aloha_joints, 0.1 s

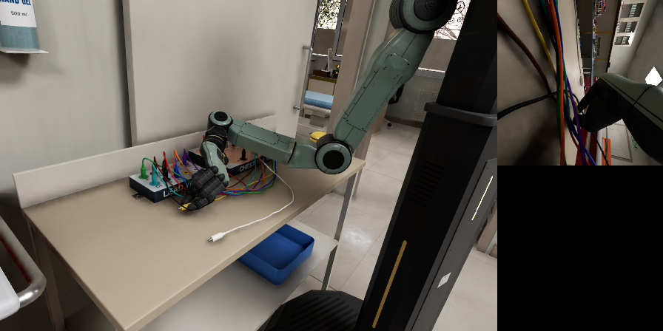R joints -48 13 90 66 -100 -141, 235 499 27, -16 78 -61, -99 -12 9, 0, tips 17 44 149, 21 70 151, 8 54 76, -13 52 67. Torso joints 608. Base. Camera -378 748 424, 76 -51 -40, -52 -85 9
[-0.839, 0.219, 1.571, 1.149, -1.738, -2.466, 0.00, 0.017, 0.044, 0.149, 0.021, 0.070, 0.151, 0.008, 0.054, 0.076, -0.013, 0.052, 0.067, 0.608, 0.000, 0.000, 0.000]

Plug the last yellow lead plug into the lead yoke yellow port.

[-0.856, 0.145, 1.764, 1.082, -1.670, -2.256, 0.00, 0.020, 0.053, 0.146, 0.023, 0.061, 0.148, 0.008, 0.054, 0.076, -0.013, 0.051, 0.068, 0.608, 0.000, 0.000, 0.000]
